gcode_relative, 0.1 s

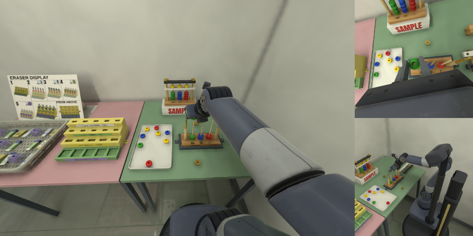R 441 62 196, 63 11 -77, 17 -99 -1, 29. Base. Camera 25 151 539, 76 -3 -65, -3 -100 0

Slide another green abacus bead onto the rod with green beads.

G91 G1 X0.3 Y-1.5 Z-0.9 A-0.1 B0.1 C-0.2 S24.6
